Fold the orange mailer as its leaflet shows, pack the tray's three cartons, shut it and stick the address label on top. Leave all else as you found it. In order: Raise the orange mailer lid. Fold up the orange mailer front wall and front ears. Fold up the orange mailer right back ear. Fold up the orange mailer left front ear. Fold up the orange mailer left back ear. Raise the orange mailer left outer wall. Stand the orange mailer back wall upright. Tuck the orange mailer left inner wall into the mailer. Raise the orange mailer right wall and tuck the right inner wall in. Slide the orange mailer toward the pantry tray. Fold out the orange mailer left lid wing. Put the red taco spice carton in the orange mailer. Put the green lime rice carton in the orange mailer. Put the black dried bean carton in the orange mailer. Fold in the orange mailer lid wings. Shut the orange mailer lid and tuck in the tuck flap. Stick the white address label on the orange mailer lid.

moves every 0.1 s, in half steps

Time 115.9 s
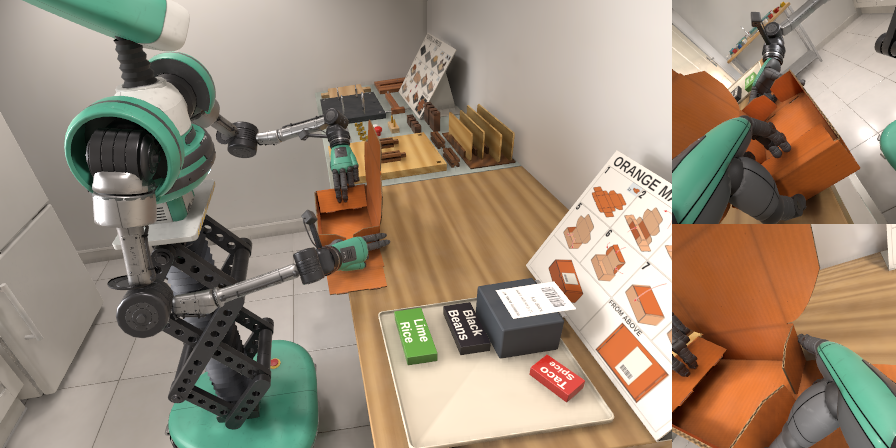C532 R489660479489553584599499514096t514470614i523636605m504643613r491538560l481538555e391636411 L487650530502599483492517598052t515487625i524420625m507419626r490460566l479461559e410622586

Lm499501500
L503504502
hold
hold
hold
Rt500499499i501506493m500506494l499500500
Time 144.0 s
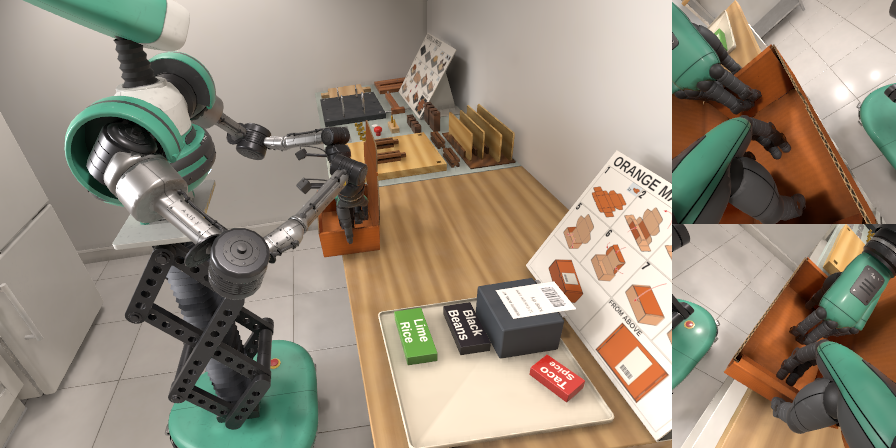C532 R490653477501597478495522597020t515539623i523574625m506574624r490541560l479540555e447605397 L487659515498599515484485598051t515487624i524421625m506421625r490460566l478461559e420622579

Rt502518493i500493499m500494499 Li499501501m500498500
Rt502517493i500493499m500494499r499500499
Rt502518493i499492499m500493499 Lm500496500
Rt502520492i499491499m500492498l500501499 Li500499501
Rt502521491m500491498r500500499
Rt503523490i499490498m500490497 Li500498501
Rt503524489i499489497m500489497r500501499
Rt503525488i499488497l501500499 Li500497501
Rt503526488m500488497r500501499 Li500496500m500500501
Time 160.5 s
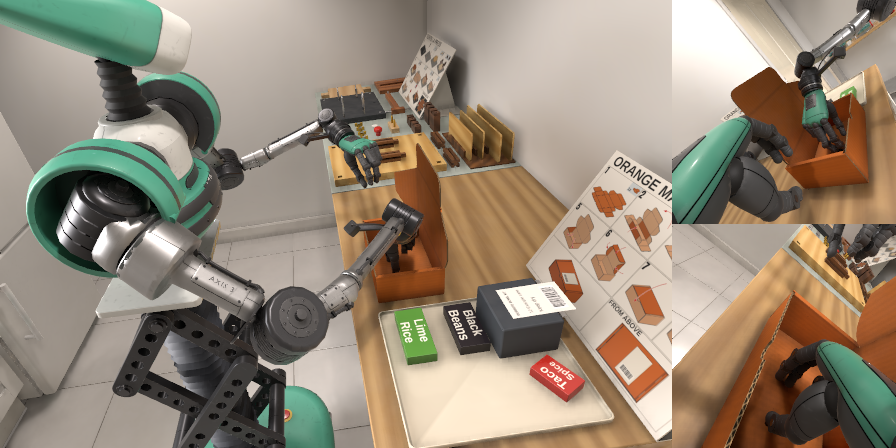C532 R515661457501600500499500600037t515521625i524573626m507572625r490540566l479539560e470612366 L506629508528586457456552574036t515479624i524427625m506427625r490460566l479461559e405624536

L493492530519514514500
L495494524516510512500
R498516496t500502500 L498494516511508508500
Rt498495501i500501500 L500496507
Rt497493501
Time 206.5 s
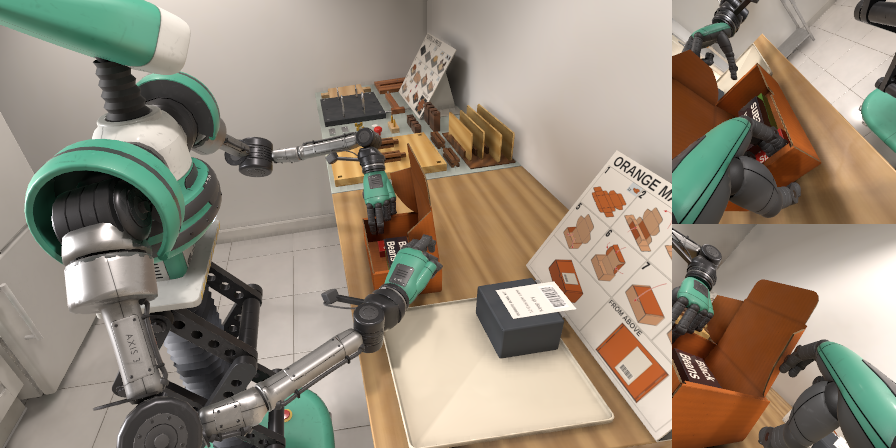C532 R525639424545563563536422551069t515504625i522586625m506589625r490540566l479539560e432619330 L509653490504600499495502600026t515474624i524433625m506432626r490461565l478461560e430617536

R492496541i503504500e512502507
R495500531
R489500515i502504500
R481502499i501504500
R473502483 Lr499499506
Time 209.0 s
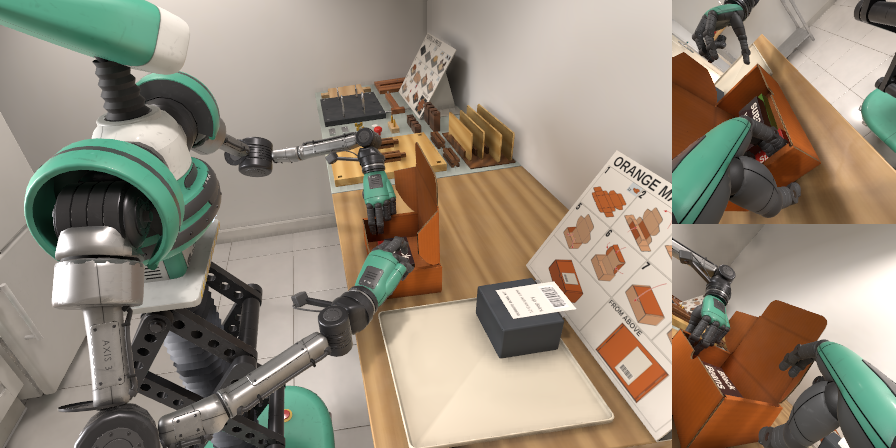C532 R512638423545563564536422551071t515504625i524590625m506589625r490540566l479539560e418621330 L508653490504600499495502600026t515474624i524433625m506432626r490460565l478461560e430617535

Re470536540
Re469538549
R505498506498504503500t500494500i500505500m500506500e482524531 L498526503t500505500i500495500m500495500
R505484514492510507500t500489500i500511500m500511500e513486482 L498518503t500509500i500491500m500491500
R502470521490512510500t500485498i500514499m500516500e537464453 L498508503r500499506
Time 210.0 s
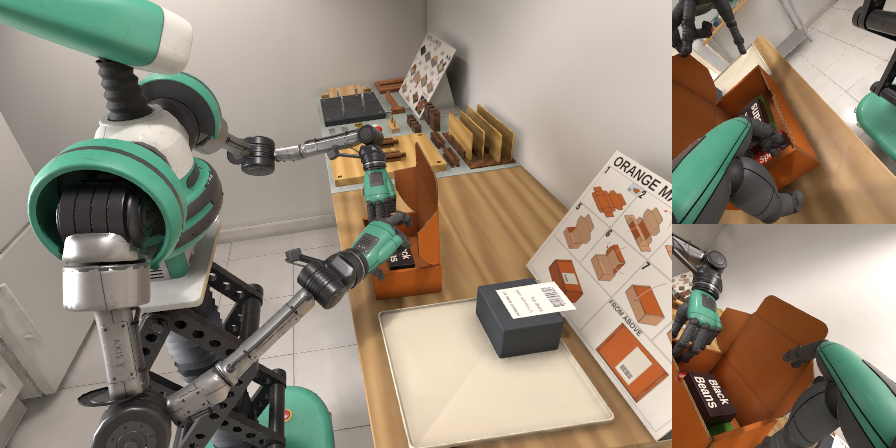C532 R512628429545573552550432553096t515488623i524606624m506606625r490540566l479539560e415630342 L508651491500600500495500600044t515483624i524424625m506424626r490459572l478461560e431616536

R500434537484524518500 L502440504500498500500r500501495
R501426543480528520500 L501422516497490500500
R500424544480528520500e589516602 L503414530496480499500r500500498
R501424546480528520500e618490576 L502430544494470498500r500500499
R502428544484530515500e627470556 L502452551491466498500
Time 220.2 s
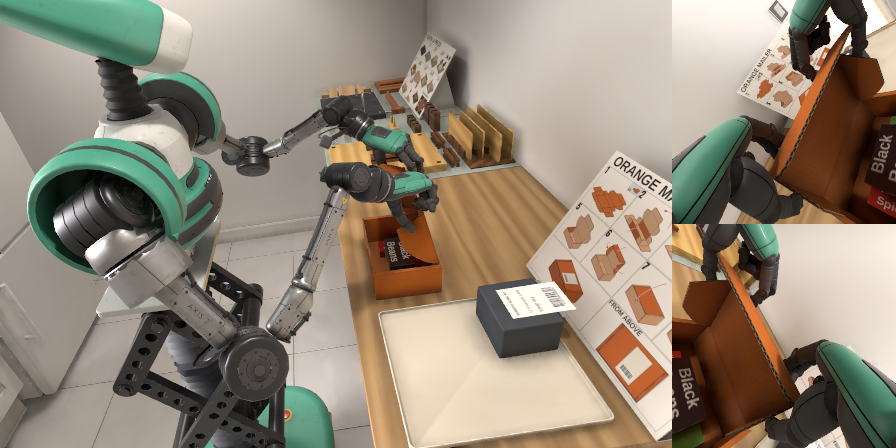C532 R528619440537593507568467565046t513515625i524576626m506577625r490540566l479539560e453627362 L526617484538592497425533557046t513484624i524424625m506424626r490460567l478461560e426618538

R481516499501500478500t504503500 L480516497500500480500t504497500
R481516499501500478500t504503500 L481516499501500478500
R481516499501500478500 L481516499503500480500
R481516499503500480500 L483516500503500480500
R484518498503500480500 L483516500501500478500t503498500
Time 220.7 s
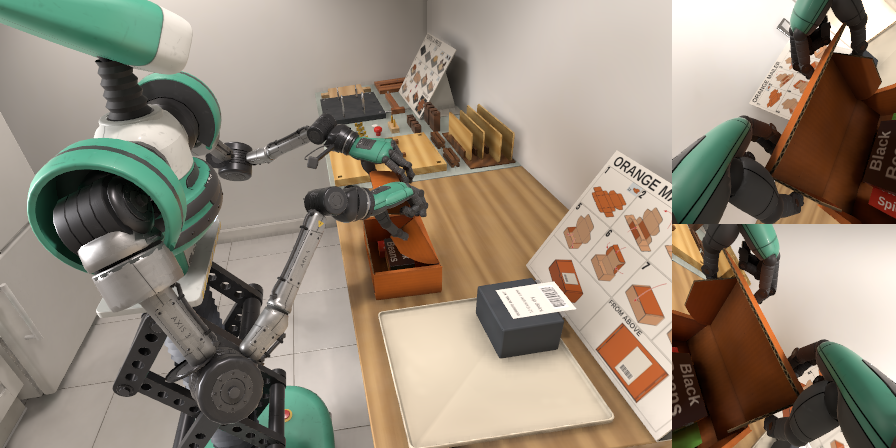C532 R523622440554584509561454565045t515517625i524577626m506577625r490540566l479539560e442631357 L522621484554584498432545558044t514483624i524424625m506424626r490460567l478461560e412620539

R484518498503502480500t503502499i500500499 L483518500501500478500
R484518498500502480500 L483518500501500478500
R484518498500500480500i500499499 L483518500500500480500
R485518497501500478500 L483518503501500481500
R486520492501500478500 L484520505503498480500t503498501
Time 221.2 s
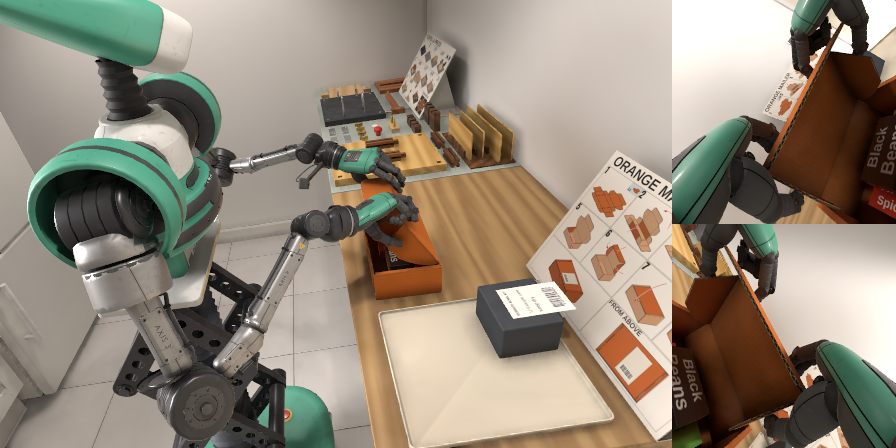C532 R520625440567574509553445564045t516518624i524577625m506577625r490540566l479539560e430634353 L518624484567574498441556558044t515483624i524423625m506424626r490460567l478461560e399622537

R485520489501500478500i500498500 L485520507501498478500
R487520488501502481500 L485520507501500478500
R488518489501502481500t501501501 L488518509501500481500t502499500
R492518491500500483500i500497501 L488518509502500484500i499502500
R493516492501500486500 L491514506501500486500
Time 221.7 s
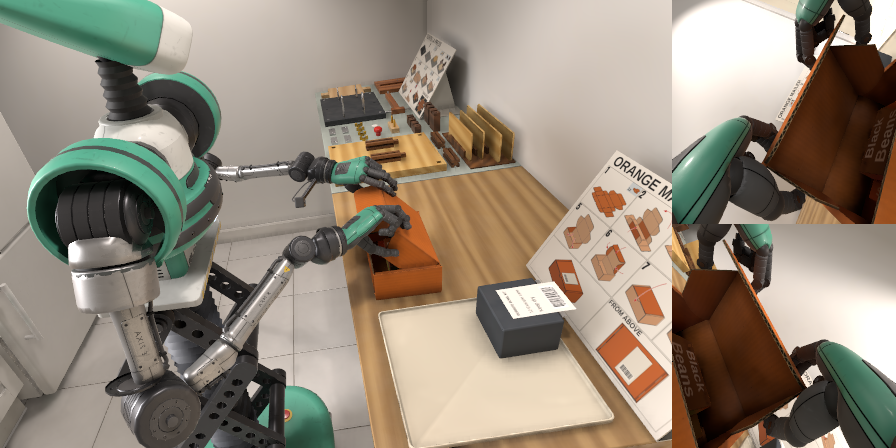C532 R516629437579560510541435564044t516518624i524578625m506577625r490540566l479539560e417635352 L515628486580560499452565559043t517481625i524423625m506424626r490460567l478461560e389623535

R495512494500500490500 L492510504500500490500t498501500
Rt500499500i500496500
R500504497500502497500t499499500 L499502502501500498500
Rt498499500
R501502498500500500500i500497499 Lt499501499
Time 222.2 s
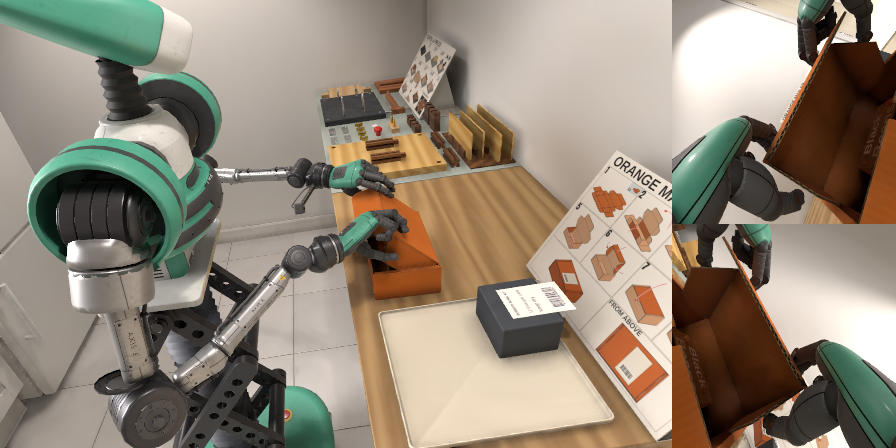C532 R515631437582556510538432563044t516518625i524577626m506577625r490540566l479539560e412636354 L514629486583556499455567559043t516482625i523424626m506424626r490460567l478461560e386623534

Li501502499
Ri500497499
R501496498
R502478494499500502500 Li500501500
R504456491501502506500
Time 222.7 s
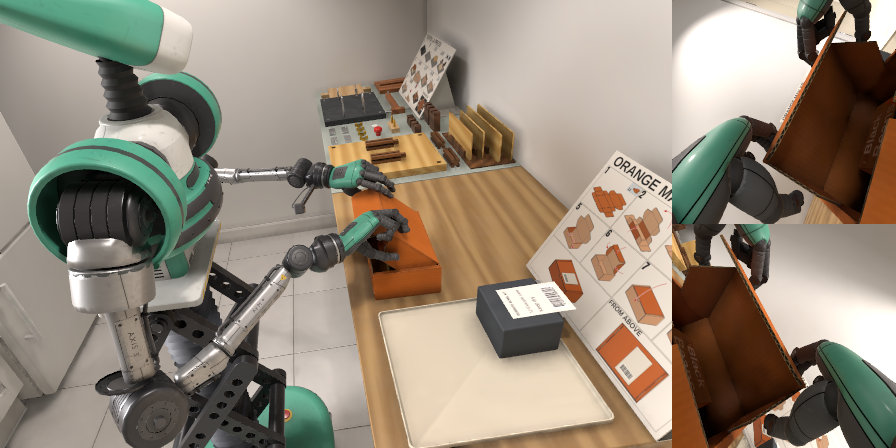C532 R516629436582556510538433564043t515518625i524574625m506577625r490540566l479539560e414636353 L514629486583556499455567559044t515483624i524424625m506424626r490460567l478461560e386623534

R504436491505504511500i500501500
R502432494509508519500
R498446499512512524500i500502501
R494464505514514528500
R492476507517514527500i500501500
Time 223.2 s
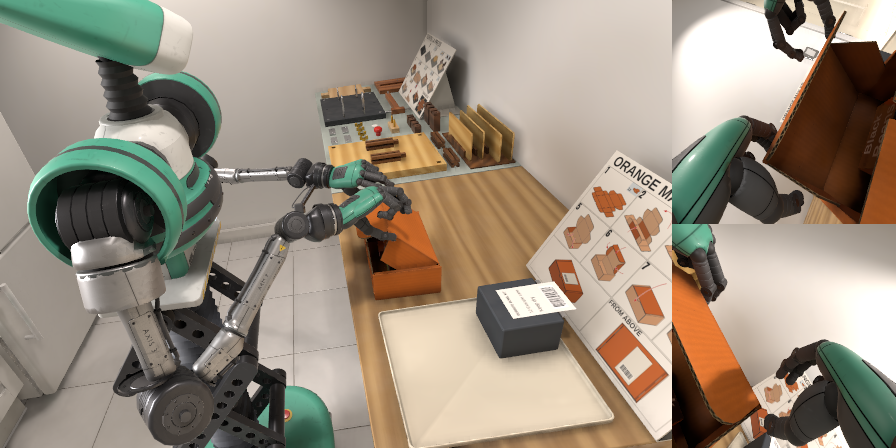C532 R516617435572568509554436554044t515518625i524576626m506577625r490540566l479539560e424636355 L514629486583556499455567559044t515483624i524424625m506424626r490460567l478461560e386623534

R492478507517514527500
R494478505515516526500 Li500501501
R492478507514516528500e525508558
R492480507516516529500e536500546
R493480510517516527500e546494536
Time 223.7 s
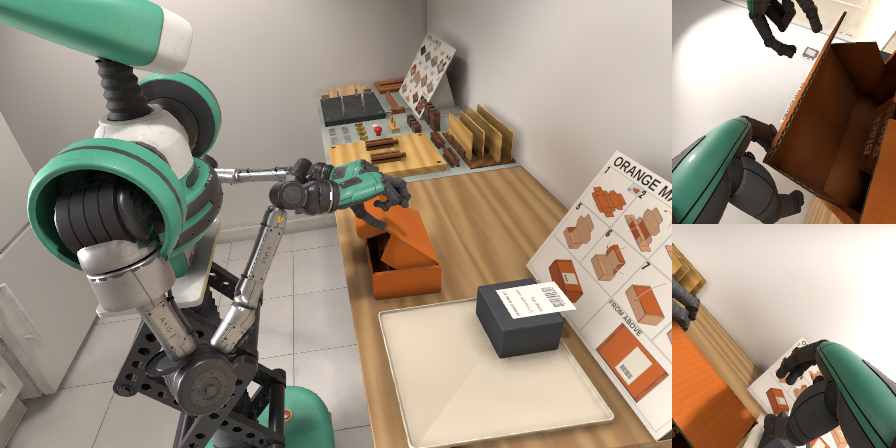C532 R513612437555583511575445537044t515518625i524576625m506577625r490540566l479539560e429638369 L514629486583556499455567559044t515483624i524424626m506424626r490460567l478461560e386623534

R491482518515518523500e549492538 Li500501499
R488488533510522520500e552488548
R485494554505528514500e556482556 Li500500499
R482500569501532508500e548480567
R478510573499530504500e526484573
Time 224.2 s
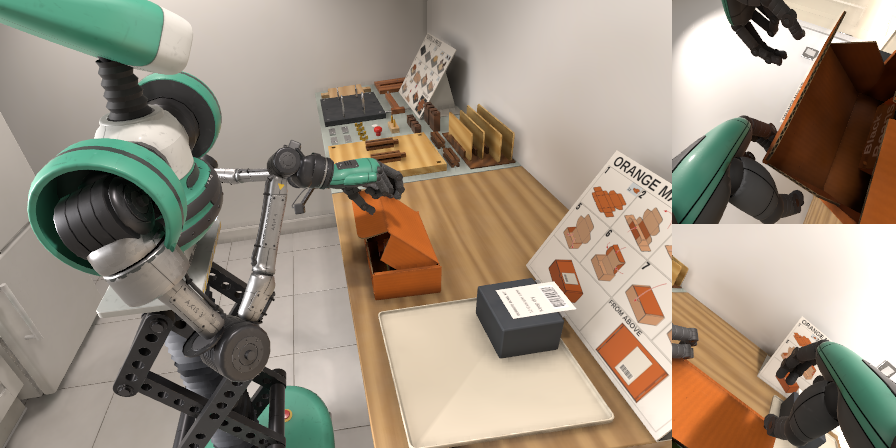C532 R510610445545589509587454517044t515518625i524576625m506577625r490540566l479539560e442635381 L514629486583556499455567559044t515483624i524424625m506424626r490460567l478461560e386623534

R475516568499524504500e518486563
R478522553499514502500e520488534
R484524538e513492512
R493528520
R498530506 Li501502500
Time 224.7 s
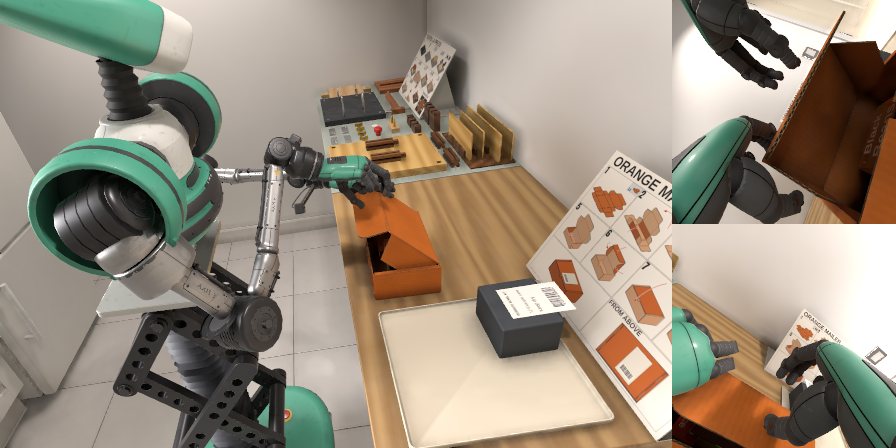C532 R506616459544590502590456504044t515518625i524576625m506577625r490540566l479539560e445632389 L514629486583556499455567559044t515483624i524423625m506424626r490460567l478461560e386623534

R501532498
R503528500
R503524500 Li500502501
R502520501
hold
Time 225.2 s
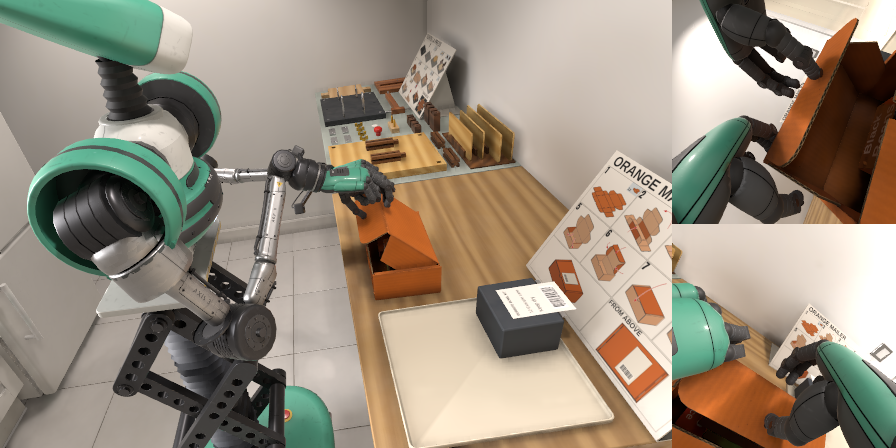C532 R506622459544590503590456505043t515518625i524576625m506577625r490540566l479539560e443634386 L514629486583556499455567559044t515483624i524424626m506424626r490460567l478461560e386623534

Rt500498499
hold
Li500500499
hold
R501500498 L502496501
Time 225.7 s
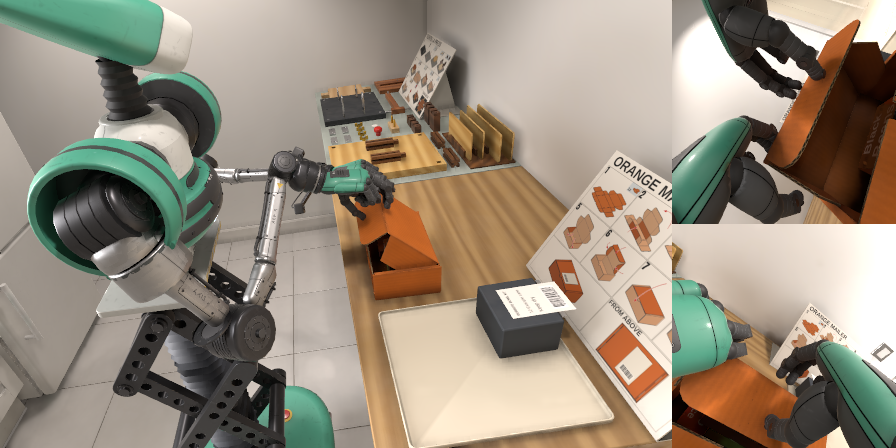C532 R506623459544590503590456505045t515517624i524576625m506577625r490540566l479539560e442634386 L514629486583556499455567559044t515483624i524424625m506424626r490460567l478461560e386623534

Rt501499501 L510480507499500504500i499500500
L519464514498502509500
Rt500499501 L527470517497510518500i500499500
L529486514497518525500
L530500510496522529500
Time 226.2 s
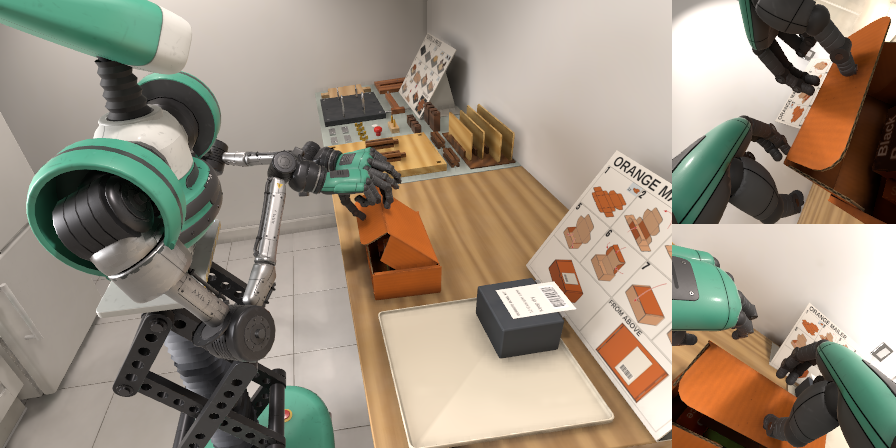C532 R506623459544590503590456505045t516517625i524576625m506577625r490540566l479539560e442634386 L518624488576565493452563561044t515483624i524424625m506424626r490460567l478461560e397613546

L528504508494522528500
L525506511495518526500e573388556
R500500500 L523506517497514525500e556418531
L522506514495514524500
L525502511494518525500
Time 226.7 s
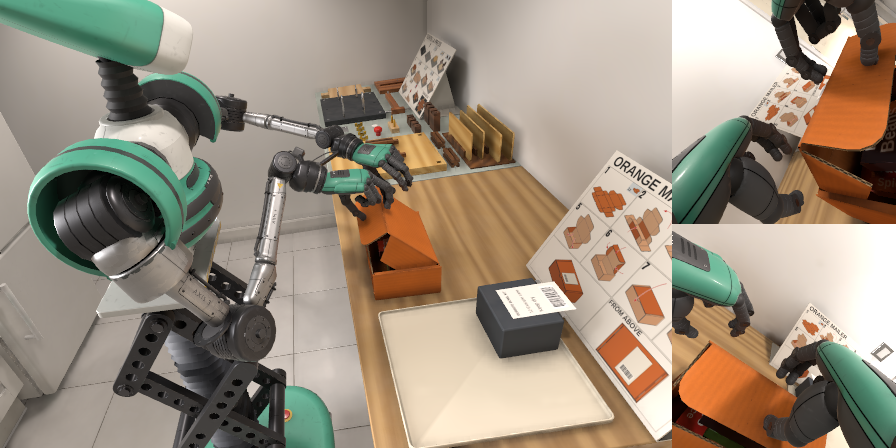C532 R506623459544590503590456505045t515517625i524576625m506577625r490540566l479539560e443634386 L524627491557580480448553567044t515483624i524424625m506424626r490460567l478461560e413590558

L528502506492522528500
Rt499500500 L529502504492524528500
L530506502494524528500
L532510504497522528500
Rt500501500 L534518500500522527500
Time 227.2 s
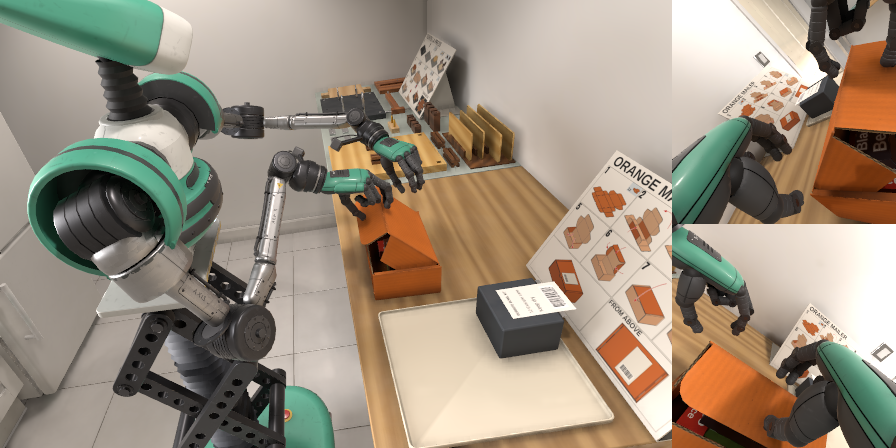C532 R506623459544590503590456505045t515517625i524576625m506577625r490540566l479539560e443634386 L531629492531589467450544575044t515483624i524424625m506424626r490460567l478461560e427598552

L541530495509524522500
L545542489515528516500e591504447
L547554487521528513500e591498440
L538560488518524509500e575498441
Rt500501499 L520560490511514505500
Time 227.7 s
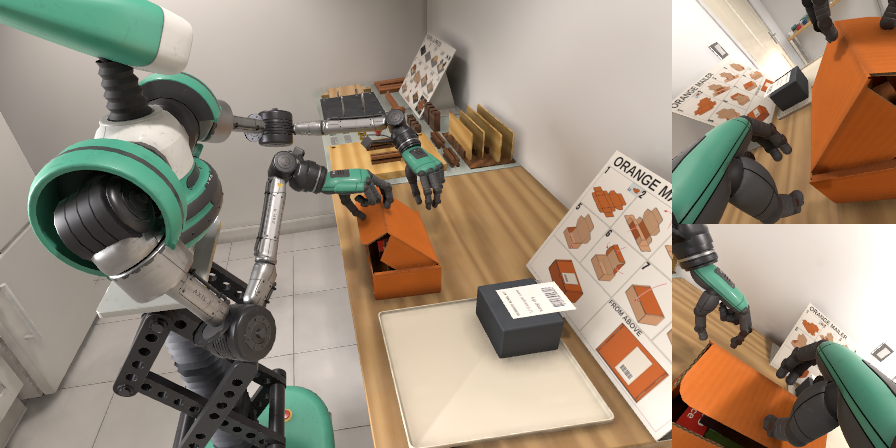C532 R506623459544590503590456505045t515517625i524576625m506577625r490540566l479539560e443634386 L541640489511596474464528589044t515483624i524423625m506424626r490460567l478461560e448599537

L501554496506504502500
L488544499
L484530501
L483516500
R501504498 L484508498
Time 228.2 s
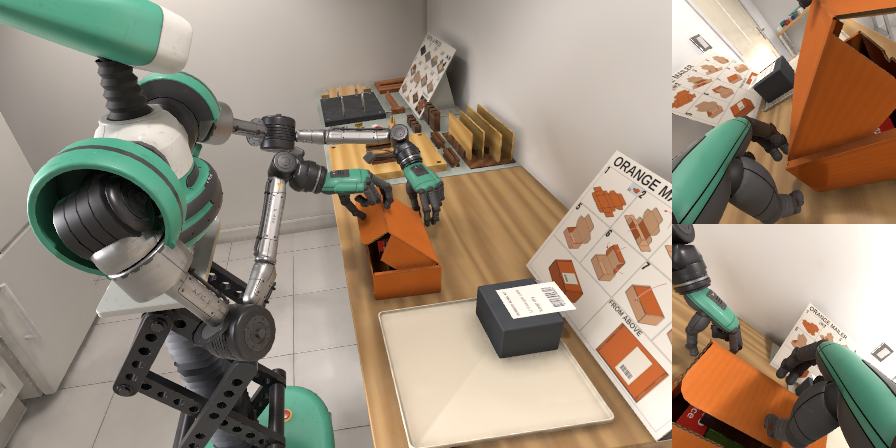C532 R506623459544590503590456505044t515518624i524576625m506577625r490540566l479539560e442634386 L539650489509597476465526590044t515483624i524423625m506424626r490460567l478461560e448602536

R503512500t500500501
R506524502
R512534501
R519538501
R529536501t500499500
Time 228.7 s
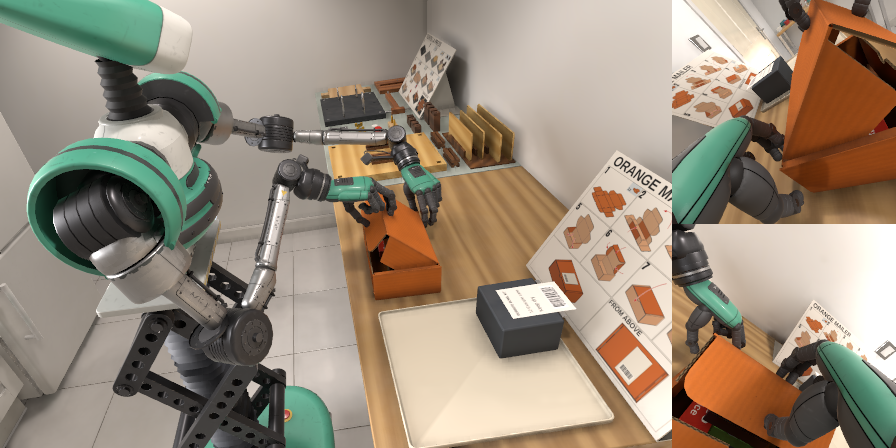C532 R508628459544590503590456505044t515517625i524576625m506577625r490540566l479539560e441635384 L538650489509597476465526590044t515483624i524423625m506424626r490460567l478461560e447603536

R529532501
R522532501
R513532499e501502488
R504526501t501502500e501502488
R500520500
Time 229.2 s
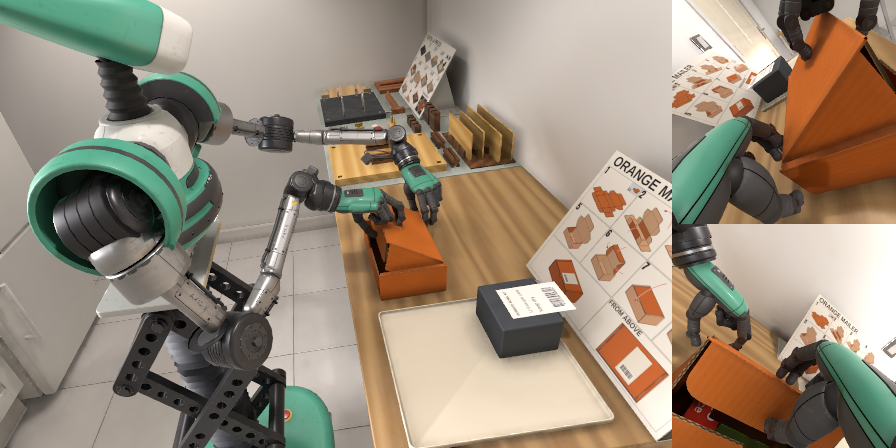C532 R512636459544590502590456505048t513514624i524576625m506577625r491540565l479539560e442635382 L538650489509597476465526590044t515483624i523424625m506424626r490460567l478461560e447603536

Rt502502500
R503508500t502507500i500498500m500498500r499500500l500500499
Rt502510499i500497500m500496499r499500498l500500498
Rr500500497l501500497
Li501498501
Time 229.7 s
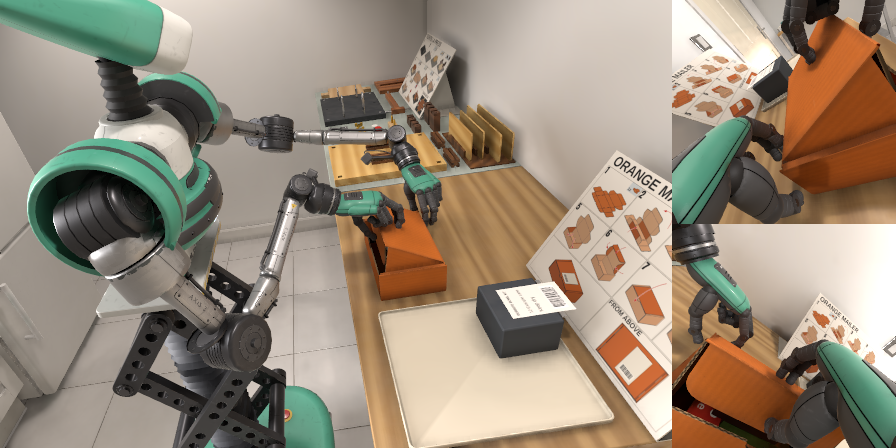C532 R512637459544590502590456505046t513515624i524576625m506576625r490540564l479539558e441635382 L538650489509597476465526590043t515483624i523424625m506424626r490460567l478461560e447603536

Rr500500497l501500498 Li502498501
Rm500497500r500501498l500501498 L498500499500502500500
Rr500501498
R503504500499500504500t502508499r500501498l500501498
R504506501500500507500t502507499m500498500r500501498l500501498 Li501499499
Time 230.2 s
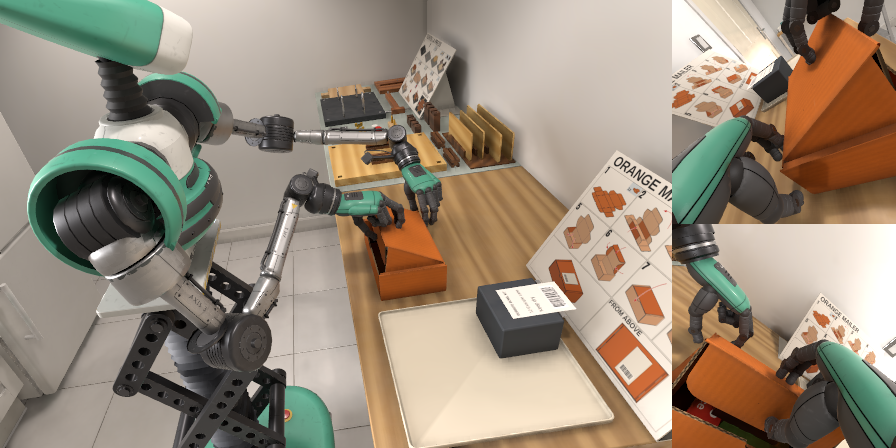C532 R512637459543590502590457505046t514515624i524575625m506576625r490541560l479540554e441635382 L538650489509597476465526590044t515483624i524423626m506424626r490460567l478461560e447603536

R504510501501500513500t502506500
R504512501500500517500i499499500
R504514501497500520500
R503514500497500520500i500501500
R500514500499500522500l500499501
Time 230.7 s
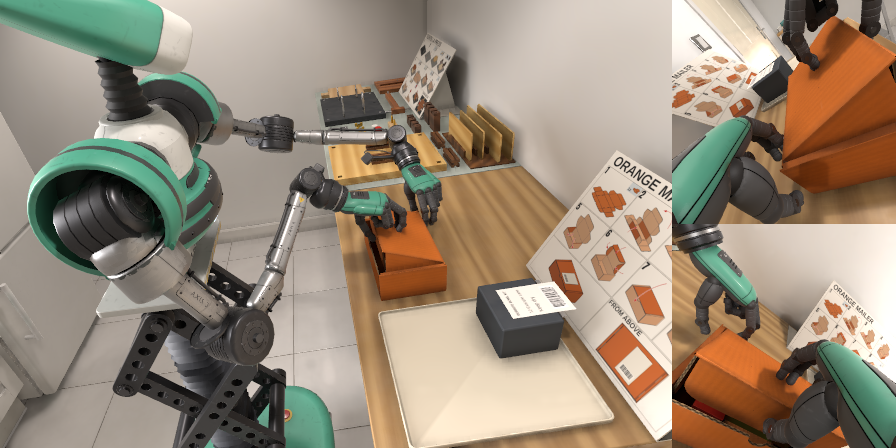C532 R512639459531595502595469505047t515513625i523575625m506576624r490542559l478541553e442634385 L538650489509597476465526590044t515483624i524423625m506424626r490460567l478461560e447603536

R498512499499500522500t501508499i500499500
R488512499499500519500t501510499m500497501l501500500
R477514498500500517500
R464518498500500510500
R457520498500500500500t501510499i500497500m500493499 Li501499501
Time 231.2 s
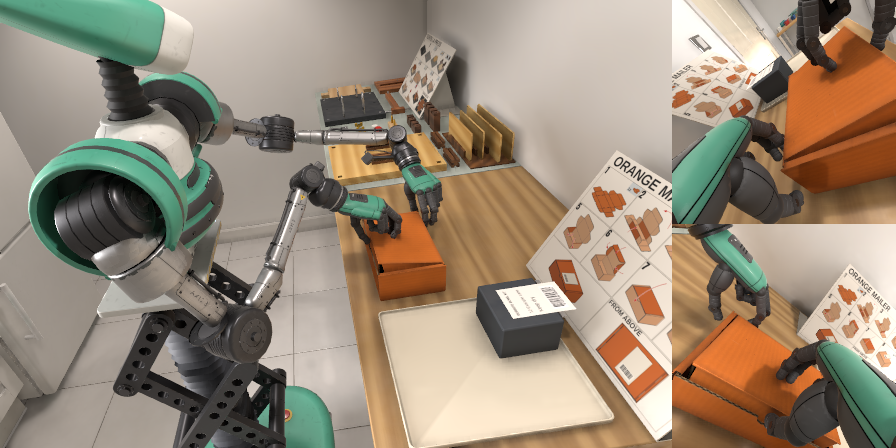C532 R507642459521598501598479505041t515520624i523574625m507578626r490542559l479541554e440635387 L538650489509597476465526590044t515483624i524423625m506424626r490460567l478461560e447603536

R462522497500502490500t500508499i500496500m500491499r499500499l500500499
R472522497501500486500t500503500i500499500m500495499r499501498 Li499501500
R484518498501500486500i500497500m500495500r500500499 L500500500
R488514499501500488500t500495501i500502500m499500500r500499506l501499505
R493510500502500491500t500493500i500505500m499503500r500499506l500499504
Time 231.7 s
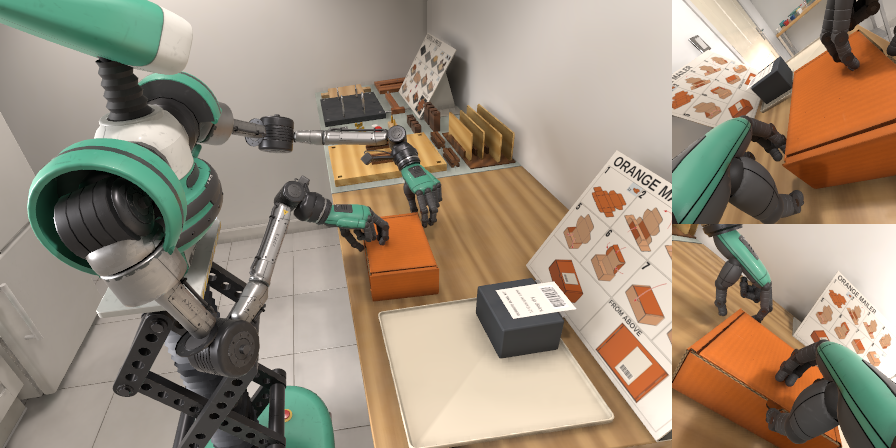C532 R502646459532595502595468505037t515522624i523573625m506575625r490541561l479540555e435637382 L538650489509597476466526590044t515483624i524424625m506424626r490460567l478461560e447603536

R494508501i500505500r500499504
R497506500500500497500m500502500r500500502l500500502
Rr500500502
hold
R500500500500500500500r500500502l500500501
hold
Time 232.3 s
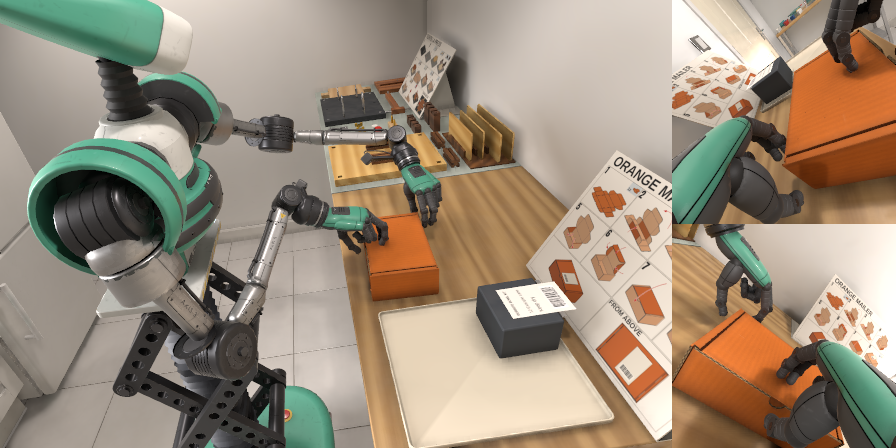C532 R501646459535594502594465505044t515518624i523577625m506577625r490541565l478540559e434637381 L538650489509597476466526590044t515483624i524424625m506424626r490460567l478461560e447603536

Rm500501501r500499501
Rm500500501l501499501
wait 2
R502502501
R503502502
L499498502
Rm501501501
hold
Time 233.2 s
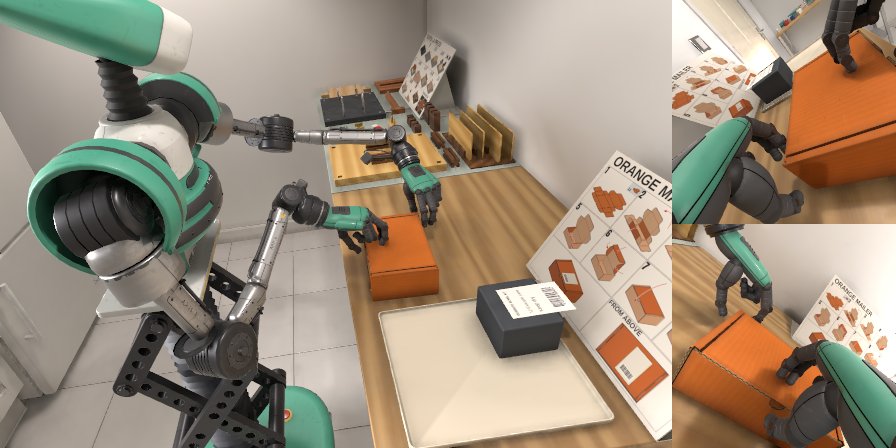C532 R502646459535594502594465505044t515518624i523577625m506577626r490540566l479539560e435637381 L538650489509597476466526590044t515483624i524424625m506424626r490460567l478461560e447603537

hold
R500484500t500504500i500495500m500495500 L506486502t500495500i500505500m500506499
R500464500500500503500 L509470504t500490500i500510500
R506440499502502501500i500495500 L510450510i500507500m500505500
R515430493500504500500t500506500m500496499r500500499l500500499 L508438513502500501500t500497500i500505500m500504500
R537428483500510497500t499500500m500499499r500501500l500501500 L500432520504498501500t500498500i500503500m500504500
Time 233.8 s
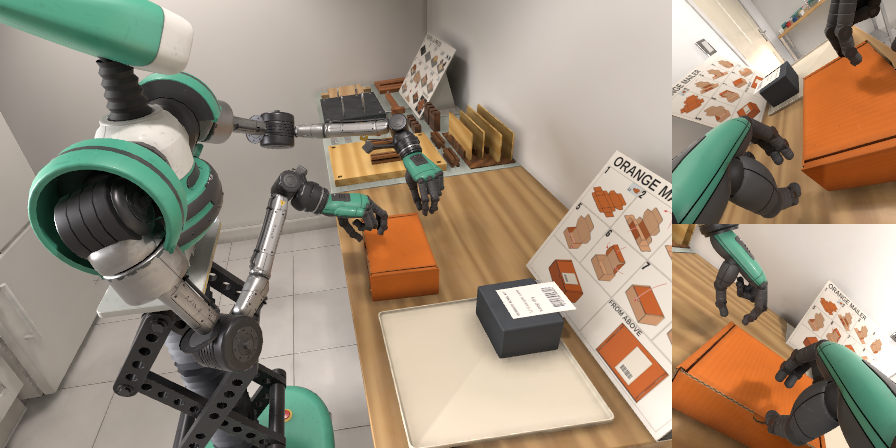C532 R503636459534594502594466504034t516522624i523571625m506571625r490540566l479539560e437636385 L539642491509597476465525590028t515474624i524432625m506430625r490460567l478461560e448600538

R560436472498516496500t500504500i500498500m500497499 L491436523508498503500i500501500m500501500r500500499
R577448462499520494500t500499500i501500500m500501500e547478517 L482442529509498504500t501489498i499506499m500505499r500500498l500500498
R584458460499524494500e546476511 L476444532511498505500t500501500i500501500m501500500r500500499l501500500
R588466458500526493500i500501500r500499500l500499500e543476512 L474446535512498507500t501493498i500505499m500505499r500500499l500500499
R588470458500526493500e554470505 L474446535512498507500t500504501i501498500m500500501r500500501l500500501
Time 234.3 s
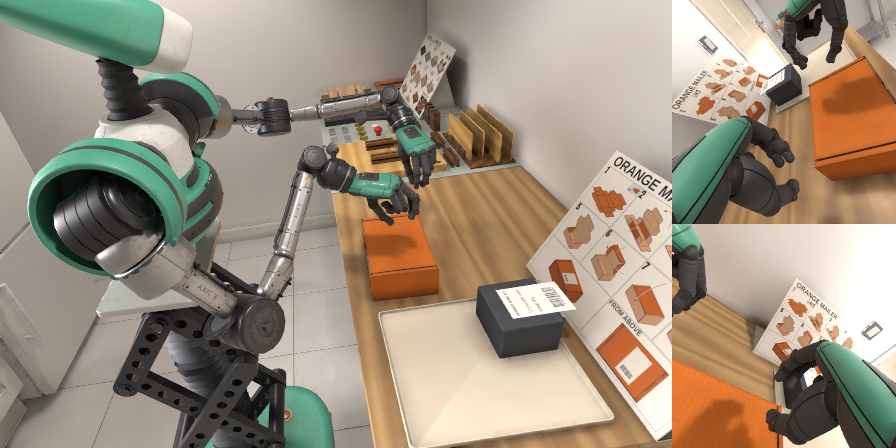C532 R520624450537593495592463489033t515523624i524571625m506571625r490541566l479540560e448631389 L536628498507598484463518591020t515470623i523436625m507434625r490460565l479461559e445592544

R589474453498528493500e561464495 L474452533511498505500t500502501
R590476452498530493500e556462499 L477454528509498504500i500497501
R590482452498532493500 L482464521508498503500
R587488452498532493500e546462504 L487472518506498502500
R588490451496532492500e552454501 L492486511503500502500
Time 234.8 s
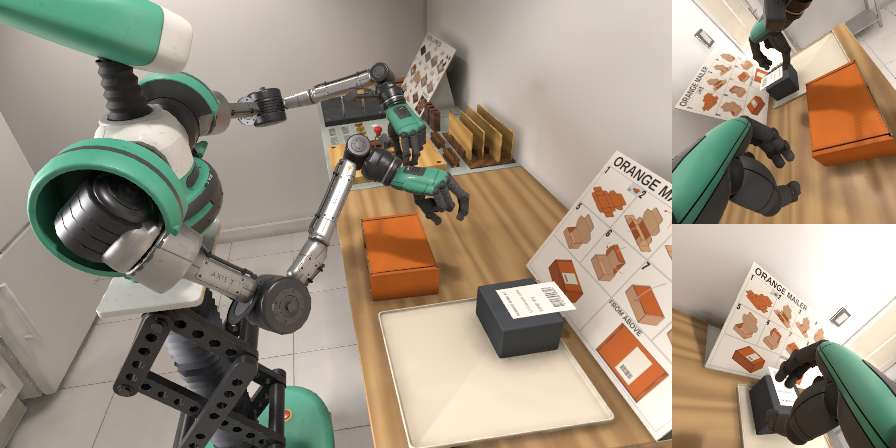C532 R545618437539590482583457464034t515523624i524571625m506571625r490540566l479539560e461622390 L530616505504600493461508592023t515472624i524434626m506434626r490460566l478461560e442587548

R587492449496534492500e549450504 L496494505
R583494451496532492500e548446505
R574496457498528493500e544446508
R559496467498522493500e535450506
R542496476498516496500e527458507
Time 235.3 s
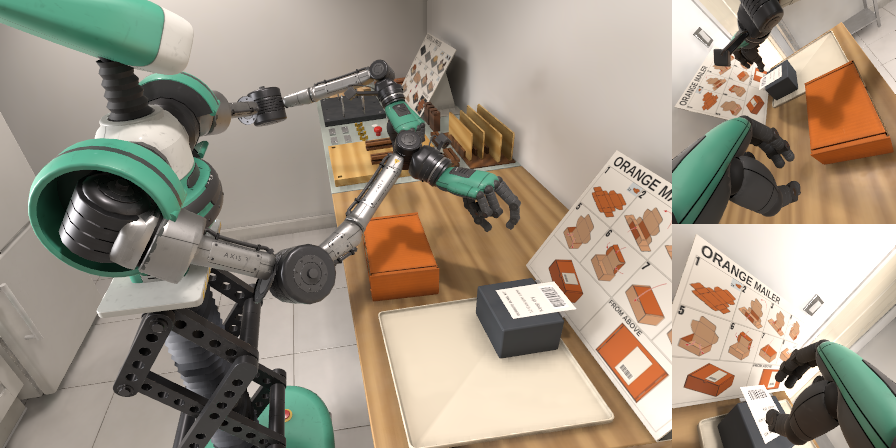C532 R565617424538587469569451446034t515523624i524571625m506571625r490540566l479539560e473608391 L529616506503600493461507592023t515472624i524434626m506434626r490460566l478461560e442587549

R522496487500510497500e516474502
R508498493
hold
R500498500
hold
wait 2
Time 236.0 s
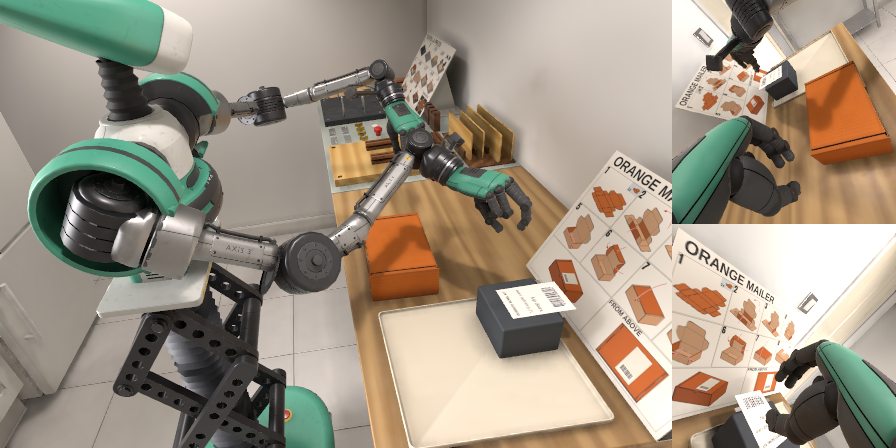C532 R568616422538587468565450443034t515523624i524571625m506571625r490540566l479539560e475605392 L529616506503600493461507592023t515472624i524434626m506434626r490460566l478461560e442587549

R499498502
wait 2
R500500500
hold
L500500497
R499498494 L501500496 B500501501
R498498489 L502500491 B501502502
R497500483 L502498487500502500500 B501504503
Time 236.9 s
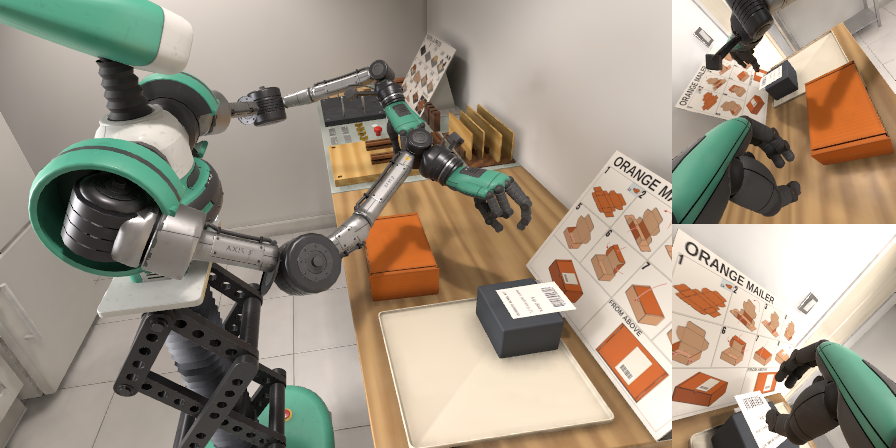C532 R568616422538587468566450443034t515523624i524571625m506571625r490540566l479539560e475605392 L529616506503600493461507592023t515472624i524434626m506434626r490460566l478461560e442587549

R497500483500502500500 L502498484 B502505504
R497502478 L503500480500502500500 B502507505
R496500472500504500500 L502500474500502500500 B502507506
R496500465 L502500470 B502509506
R494498464500504500500 L502498467500504500500 B503509507
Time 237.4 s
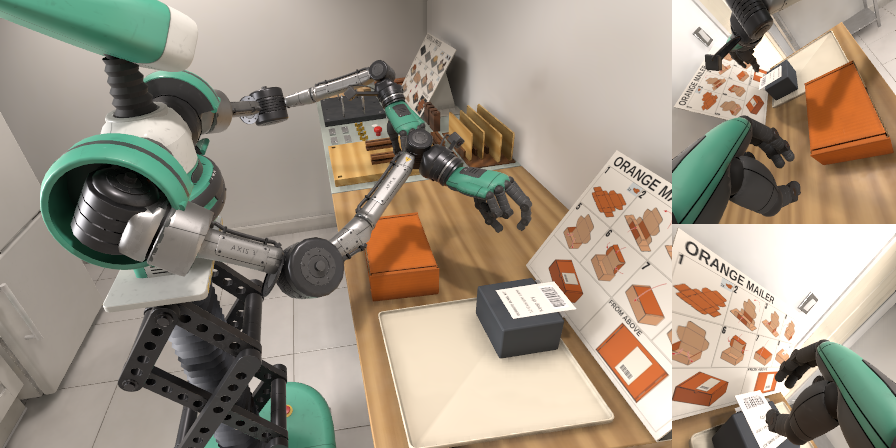C532 R567616422538587468565450443034t515523624i524571625m506571625r490540566l479539560e476607392 L529616506503600494461507592023t515472624i524434626m506434626r490460566l478461560e443587551

R494500458 L503498462e513496492 B504511508
R495500456499504502500 L505500459500504500500 B504512510
R495500449 L506500458500504500500 B504513510
R492500450500504500500 L505500456500504500500 B504513511
R490500446500506500500 L504500451500504500500 B504514511
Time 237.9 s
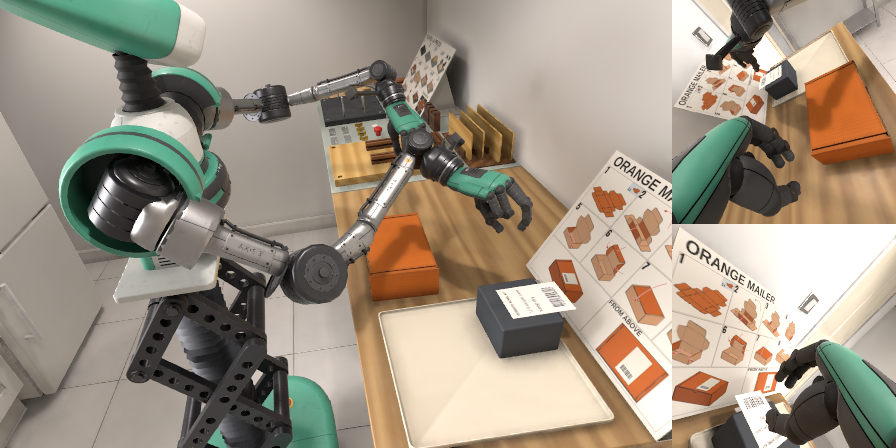C532 R568617422537587468566451443034t515523624i524571625m506571625r490540566l479539560e477611392 L529616506502600494461507592023t515472624i524434626m506434626r490460566l478461560e444588556

R491498441500506500500 L503498445500506500500 B504515512
R491500438500506500500 L505500446 B505516512
R491500438e491508451 L505500446500504500500 B505516513
R492500437500506500500e491506451 L506500445498506499500 B505517513
R491498434500506500500 L507498440498506499500 B505517513
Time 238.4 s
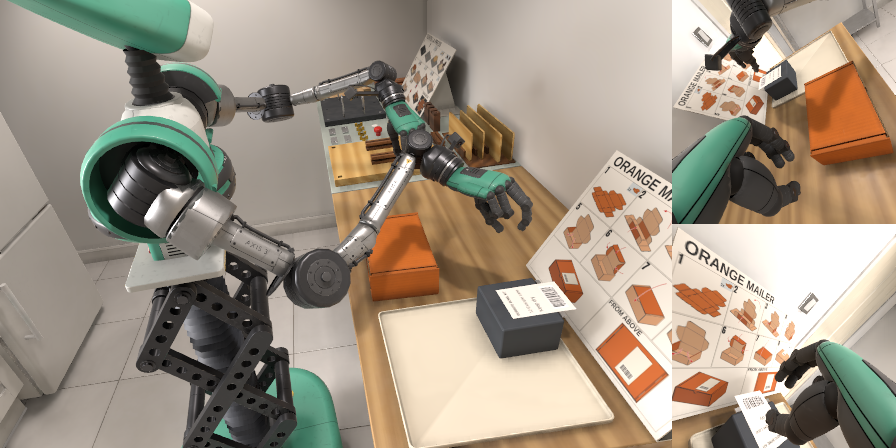C532 R568616422538587468566451443034t515523624i524571625m506571625r490540566l479539560e478613392 L529616506503600493461507592023t515472624i524434626m506434626r490460566l478461560e446589561

R490500433500506500500 L507498440500506500500 B505517513
R490500433498506499500 L505498442 B505517513
R490500433500506500500 L505500442500506500500 B505517514
R490498433500506500500 L504500441 B506517514
R490500436499506502500 L505500442500506500500 B506517514
